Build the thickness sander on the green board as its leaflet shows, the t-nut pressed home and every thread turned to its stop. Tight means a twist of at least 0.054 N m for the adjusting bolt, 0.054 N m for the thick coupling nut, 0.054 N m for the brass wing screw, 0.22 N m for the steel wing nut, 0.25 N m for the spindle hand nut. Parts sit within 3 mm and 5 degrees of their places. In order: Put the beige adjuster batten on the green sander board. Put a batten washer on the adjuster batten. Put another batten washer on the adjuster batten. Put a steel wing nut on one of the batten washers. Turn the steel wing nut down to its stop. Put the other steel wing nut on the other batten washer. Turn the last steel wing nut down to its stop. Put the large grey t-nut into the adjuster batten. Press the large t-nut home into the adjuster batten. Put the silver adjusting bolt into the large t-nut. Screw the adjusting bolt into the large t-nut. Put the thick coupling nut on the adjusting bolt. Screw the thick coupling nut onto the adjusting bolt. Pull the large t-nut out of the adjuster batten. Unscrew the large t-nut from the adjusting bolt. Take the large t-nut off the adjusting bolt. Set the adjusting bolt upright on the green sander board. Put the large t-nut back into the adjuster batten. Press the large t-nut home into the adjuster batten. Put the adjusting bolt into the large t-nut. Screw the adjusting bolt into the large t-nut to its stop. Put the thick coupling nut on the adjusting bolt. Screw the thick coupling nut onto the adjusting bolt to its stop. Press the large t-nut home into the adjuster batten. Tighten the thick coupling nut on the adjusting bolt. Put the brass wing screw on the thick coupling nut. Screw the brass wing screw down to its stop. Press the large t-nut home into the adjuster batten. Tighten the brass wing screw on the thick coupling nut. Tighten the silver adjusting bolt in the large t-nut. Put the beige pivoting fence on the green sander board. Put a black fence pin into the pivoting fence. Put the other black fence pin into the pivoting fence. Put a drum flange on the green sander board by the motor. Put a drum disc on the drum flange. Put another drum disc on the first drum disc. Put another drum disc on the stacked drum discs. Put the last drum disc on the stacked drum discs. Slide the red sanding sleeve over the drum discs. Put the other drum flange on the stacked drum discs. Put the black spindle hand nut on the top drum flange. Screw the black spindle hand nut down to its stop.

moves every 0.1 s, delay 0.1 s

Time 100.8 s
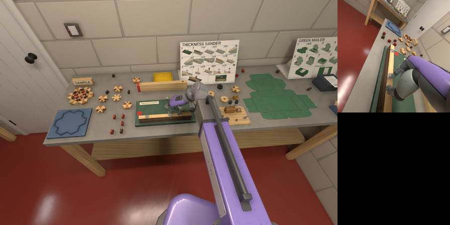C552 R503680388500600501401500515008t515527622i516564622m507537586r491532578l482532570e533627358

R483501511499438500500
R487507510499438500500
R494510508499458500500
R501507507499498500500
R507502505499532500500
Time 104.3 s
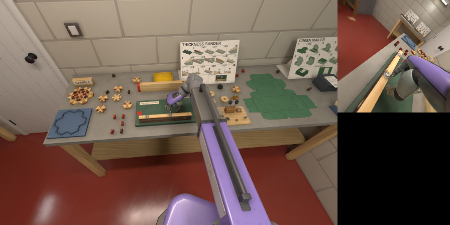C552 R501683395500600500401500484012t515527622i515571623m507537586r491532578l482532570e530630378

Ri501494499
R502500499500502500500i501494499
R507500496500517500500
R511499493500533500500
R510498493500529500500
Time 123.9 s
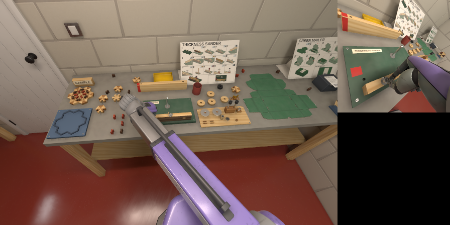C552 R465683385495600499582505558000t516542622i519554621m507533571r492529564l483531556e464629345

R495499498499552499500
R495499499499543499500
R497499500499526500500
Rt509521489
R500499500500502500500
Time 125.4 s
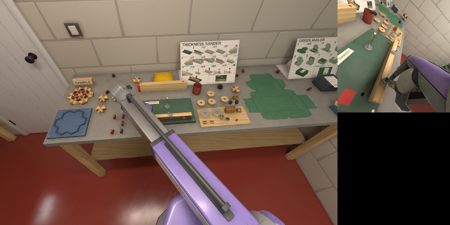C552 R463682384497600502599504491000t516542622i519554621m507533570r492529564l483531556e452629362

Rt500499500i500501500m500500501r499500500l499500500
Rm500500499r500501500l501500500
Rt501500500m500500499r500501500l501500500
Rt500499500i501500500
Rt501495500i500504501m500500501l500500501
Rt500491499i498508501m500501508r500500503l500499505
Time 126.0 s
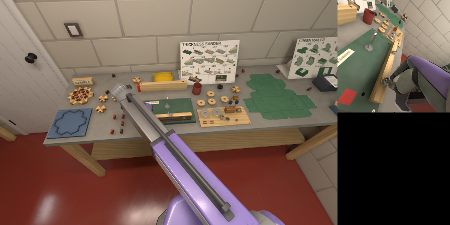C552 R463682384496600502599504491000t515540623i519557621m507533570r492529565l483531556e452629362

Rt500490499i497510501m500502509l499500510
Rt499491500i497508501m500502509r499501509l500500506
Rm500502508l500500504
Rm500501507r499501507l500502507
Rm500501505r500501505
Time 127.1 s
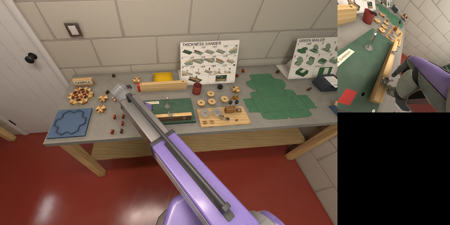C552 R463682384496600502600504492010t515527622i515568623m507536586r491531578l482533570e452629362

R502488490500441499500
R501493493500439499500
R501498495501438499500
R503499496501438500500
R504499498501438500500
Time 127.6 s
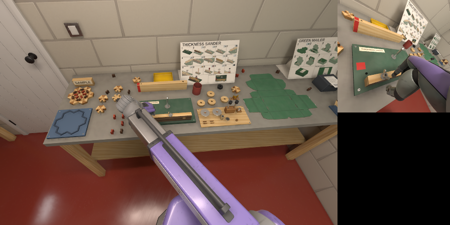C552 R463679381498600497560503580010t515527622i515568623m507536586r491531578l482532570e464626340

R505499500501439501500
R506499503501440501500
R506499505501441501500
R505499507502442502500
R505499510501442502500
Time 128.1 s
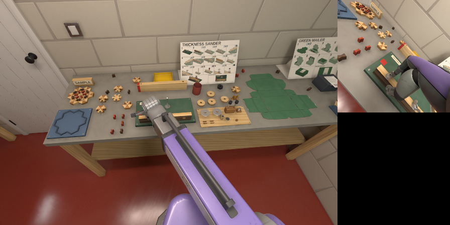C552 R465679382502600497461504592010t515527622i515568623m507536586r491531578l482532570e488626336

R503498512501441502500
R501498513500440502500
R499498514500439503500
R497499515500438502500
R496504514499438502500
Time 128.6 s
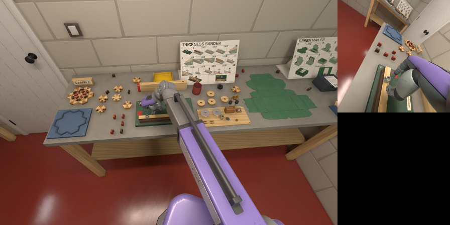C552 R465679388502600500401502514010t515527622i515568623m507536586r491531578l482532570e501626361

R497510512499441502500
R502509508499471502500
R509504503499511501500
R514501496499537500500i500499500
R516500493500545500500i500497500
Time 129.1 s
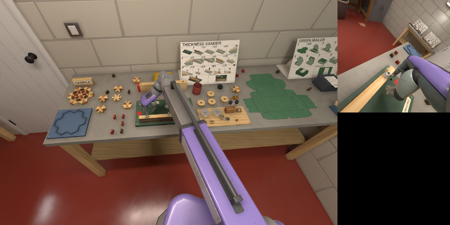C552 R466682392500600500404500471012t515527622i515571623m507536586r491531578l482532570e498629382

R514500489500545500500i500496500
R512500485500545500500i500495500
R507500482500545499500
R504499481501543499500i501494500
R502494488501513500500i501494499
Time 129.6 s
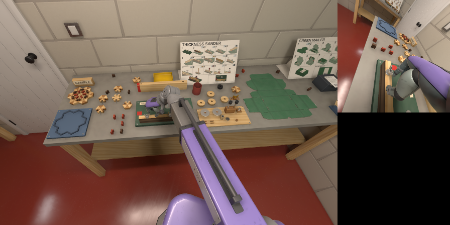C552 R471682387500600499412501547011t515527622i515570623m507536586r491531578l482532570e506629356

R502489498501473500500
R497489507500446500500
R489493508500439500500i500501500
R483496508500438501500i499503501
R480498507499438501500i499504501
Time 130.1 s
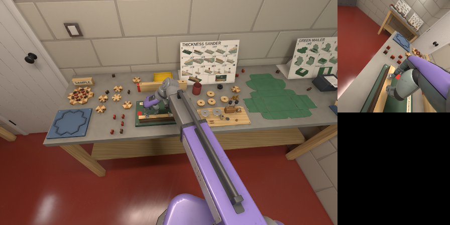C552 R468679387501600501400501490008t515527622i516565622m507536587r491531578l482532570e504627366

R483504507499438500500
R488510507499441500500i500501500
R495510508499472500500
R501505508499513500500
R509501505499541499500
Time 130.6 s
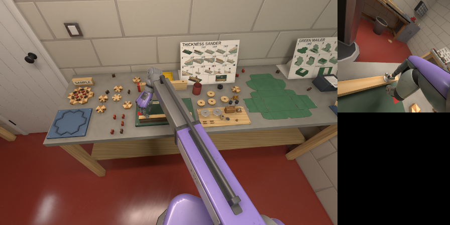C552 R462682391500600500436500423010t515527622i515569623m507536587r491531578l482532570e486629391

R513499503500549500500
R515499501500550500500i500497500
R516499497501550500500i500495500
R515500491501550500500
R513500485501549500500i500494500
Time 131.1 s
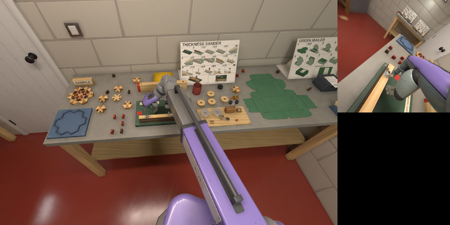C552 R468682392500600499400500496012t515527622i515571623m507536587r491531578l482532570e502630375

R509500481501550500500
R505499479501548500500i501494499
R501498483501534500500
R500498491501515500500i501495499
hold
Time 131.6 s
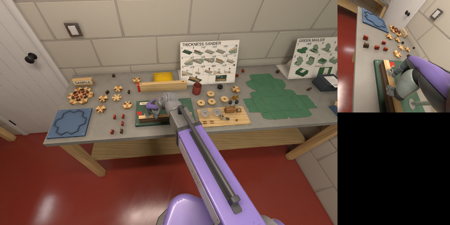C552 R471682384500600499422500563010t515527622i515567622m507536587r491531578l482532570e504629347

hold
Ri500499500
hold
R501497500500491500500i500500501
R502492503500470500500i500501501
R500489507500450500500
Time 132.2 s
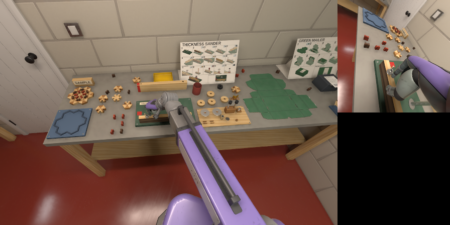C552 R471682384500600500418500557009t515527622i515565623m507536587r491531578l482532570e504629347

R493491509500440500500i500502500
R486495509499437500500i500502500
R481497508499437501500
R481500507499438501500
R486507507499438500500
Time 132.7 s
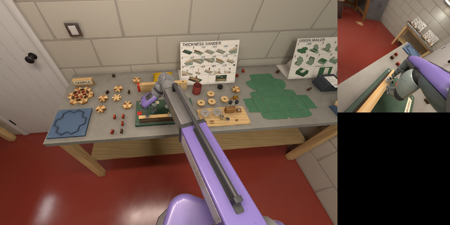C552 R465679388500600501409500459010t515527622i515567623m507536587r491531578l482532570e499627376

R492510507499454500500
R499508508499494500500
R505503507499530499500
R511500505499547499500
R514499502500550500500
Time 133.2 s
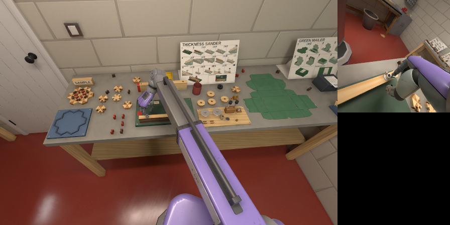C552 R463682392500600500420500440011t515527622i515570623m507536587r491531578l482532570e490630389

R516499499501551500500
R516499494501551500500i499496500
R516500488501551500500i500495500
R512500483501550500500i500494500
R507499479501550500500
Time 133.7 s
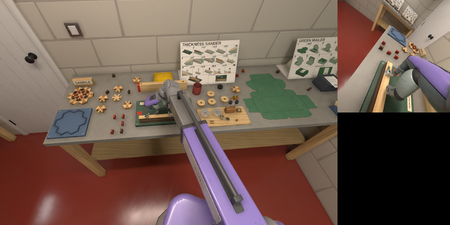C552 R470682389500600499402501521012t515527622i515571623m507536587r491531578l482532570e505630367

R503496482501534500500i500494499
R503491492501494500500
R500489503501458500500i500495499
R493491509500441501500
R486495509499439501500i500502501
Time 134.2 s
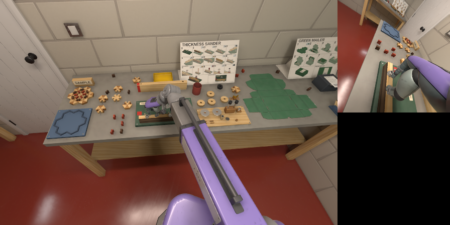C552 R470680386501600500402501522008t515527622i515564622m507536587r491531578l482532570e506627356

R481497508499438501500i499505501
R481500507499438500500
R485507507499438500500
R492510507499454500500
R499508507499493500500
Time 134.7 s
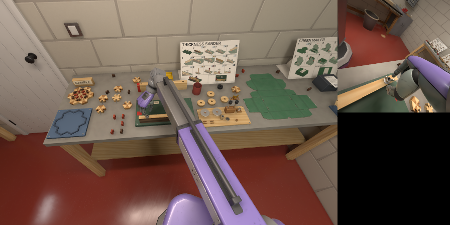C552 R462681390500600500433500426010t515527622i515568623m507536587r491531578l482532570e490628387

R505502506499529500500
R511499505500547500500
R513499503500550500500
R516500499500550500500i500496500
R516500493501550500500i501495500
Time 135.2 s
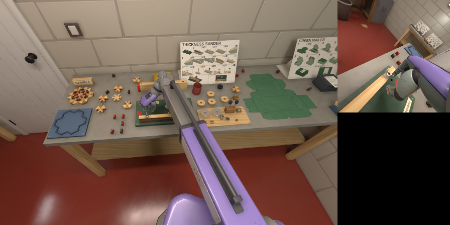C552 R466682392500600499405500469012t515527622i515571623m507536587r491531578l482532570e497630383

R515499488501551500500
R512499483501550500500i501494500
R507499480501550500500
R503497482501534500500i501494499
R502491492501495500500i501495499
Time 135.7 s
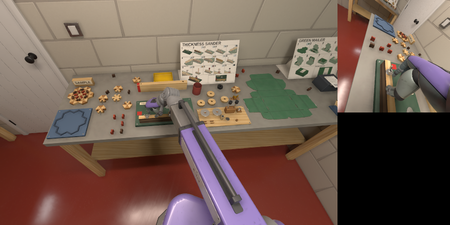C552 R471683386500600499414500551011t515527622i515569623m507536587r491531578l482532570e505630354

R500488503501459500500
R493490508500441500500
R486495508499438500500i499502501
R481497508499438501500i499504501
R481501508499438501500
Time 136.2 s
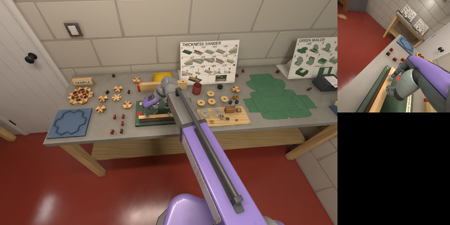C552 R467679387501600501402501479009t515527622i515566623m507536587r491531578l482532570e503627369

R485507507499438500500
R491510507499454500500
R499507508499494500500
R506503507499530500500
R511500504500546500500
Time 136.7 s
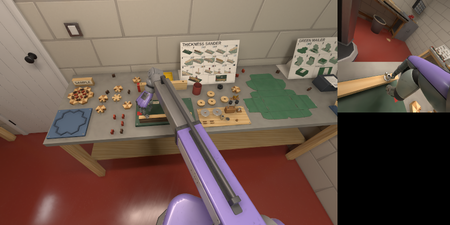C552 R463682391500600500431500428011t515527622i515570623m507536587r491531578l482532570e487630391

R513499502500550500500i500497500
R515499499500550500500
R516500494500550500500i500495500
R515500488501550500500
R512499483501550500500i501494500
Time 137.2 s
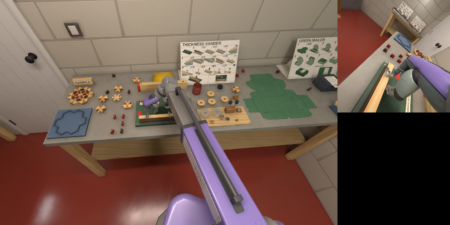C552 R469683391500600499400500504012t515527622i515571623m507536587r491531578l482532570e503630373

R507499479501550500500
R503498481501543500500i501494499
R500498487502525500500
Ri501495499
hold
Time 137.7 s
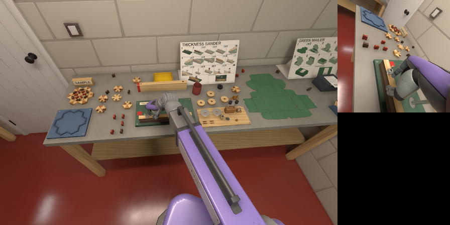C552 R471683384500600500423500563009t515527622i515566622m507536587r491531578l482532570e504629346

R500499499500500500500i500499500
R501499499500499500500
R502495502500481500500i500501501
R502490505500458500500
R496489509499443500500i500502501
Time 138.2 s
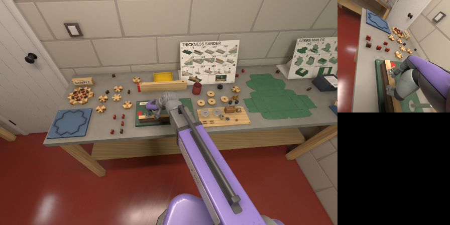C552 R471682384500600500413500550008t515527622i515565623m507536587r491531578l482532570e504629348

R489492509499439500500
R483496508499438501500i500503500
R481498507499437501500
R483503507499437500500
R488509507499441500500
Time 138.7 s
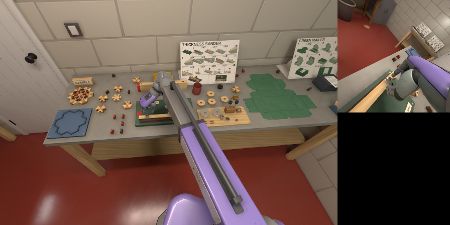C552 R464679388500600501414501449010t515527622i515568623m507536587r491531578l482532570e497627379

R496509508499474500500
R502505508499514500500
R509501505499541500500
R512500504500549500500i500498500
R515500501500550500500
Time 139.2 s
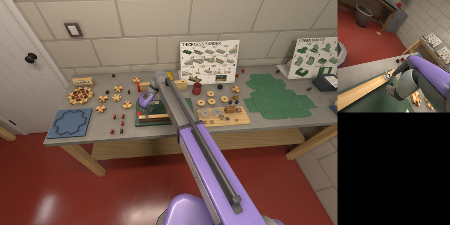C552 R464683392500600499415500447012t515527622i515571623m507536587r491531578l482532570e492630388

R516499497501550500500i500496500
R516499490501550500500i500495500
R514499485501550500500
R510499481501550500500i500494499
R505499480501547500500i500493499
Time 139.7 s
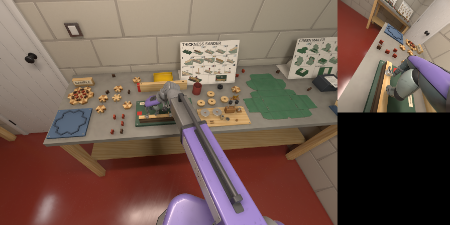C552 R470683389500600499404500529011t515527622i515571623m507536587r491531578l482532570e505630363

R502494487501515500500
R501489497501474500500
R497489507500447500500
R489493508500439500500i499500500
R483497508500437500500i499503501
